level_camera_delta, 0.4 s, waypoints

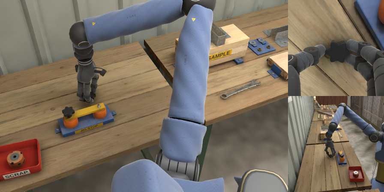R -235 1002 1013, 0 100 -1, -30 0 -95, 38, tips 0 -32 177, 15 29 179, -15 29 179. Base. Camera 1035, 0 71 71, 100 0 0

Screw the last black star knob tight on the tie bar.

R500478501500499500483t500515495i500488496m500487497 B500500500
